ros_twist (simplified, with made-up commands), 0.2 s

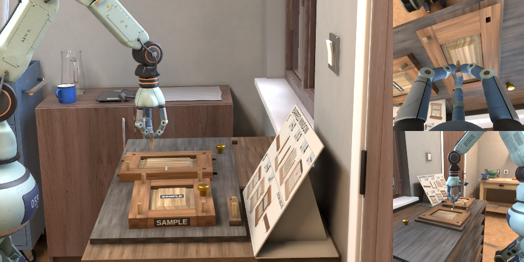R 390 191 142, 1 0 -100, 72 70 0, 9, tips 0 -13 146, 10 6 146, -10 6 146. Base. Camera 533 -1755 672, 0 97 -26, 100 0 -2

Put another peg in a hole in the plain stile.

twist: {linear: {x: -0.148, y: 0.213, z: -0.002}, angular: {x: 0.00, y: 0.00, z: 0.02}}
gripper: {position: 0.000}
thumb: {thumb_x: 0.000, thumb_y: 0.000, thumb_z: 0.000}
index: {index_x: 0.000, index_y: 0.000, index_z: 0.000}
middle: {middle_x: -0.007, middle_y: -0.001, middle_z: 0.003}
cmd_vel: {linear: {x: 0.000, y: 0.000}, angular: {z: 0.00}}
